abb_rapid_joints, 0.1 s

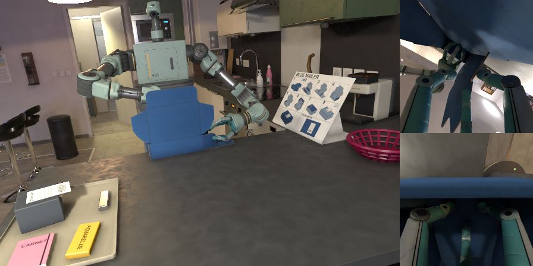R joints 80 24 -105 108 -132 90 88, 421 -73 17, 0 0 -100, -89 45 0, 48, tips 0 -33 146, 28 16 146, -28 15 146. L joints 22 40 -26 84 -83 85 44, 460 157 74, 5 -98 -20, 42 21 -88, 44, tips 0 30 146, 25 -15 146, -26 -15 147. Torso joints 477. Base. Camera 1639 -141 451, -94 19 -30, 22 97 -9
T_ROB_R: MoveAbsJ [79.6,24.2,-104.8,108.4,-131.8,89.5,87.7], vmax, fine, tool0;
T_ROB_R: g_MoveTo 48.3;
T_ROB_R: Set_thumb [0.0,-32.8,146.3];
T_ROB_R: Set_index [27.5,15.9,146.3];
T_ROB_R: Set_middle [-27.8,15.4,146.3];
T_ROB_L: MoveAbsJ [21.7,40.0,-25.8,84.4,-83.0,85.2,43.7], vmax, fine, tool0;
T_ROB_L: g_MoveTo 43.7;
T_ROB_L: Set_thumb [0.0,30.3,146.5];
T_ROB_L: Set_index [25.4,-14.6,146.2];
T_ROB_L: Set_middle [-26.0,-14.9,146.6];
Set_torso [477.2];
Set_base [0.0,0.0,0.0];

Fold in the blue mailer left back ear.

T_ROB_R: MoveAbsJ [78.6,24.1,-105.4,107.9,-132.8,88.9,88.1], vmax, fine, tool0;
T_ROB_R: g_MoveTo 56.3;
T_ROB_R: Set_thumb [0.0,-34.2,146.7];
T_ROB_R: Set_index [31.0,18.0,148.4];
T_ROB_R: Set_middle [-32.9,18.1,148.3];
T_ROB_L: MoveAbsJ [15.1,40.5,-22.1,95.3,-86.3,77.7,49.6], vmax, fine, tool0;
T_ROB_L: g_MoveTo 44.0;
T_ROB_L: Set_thumb [0.0,30.7,146.6];
T_ROB_L: Set_index [25.0,-14.8,146.2];
T_ROB_L: Set_middle [-26.4,-15.2,146.5];
Set_base [0.0,0.1,0.0];
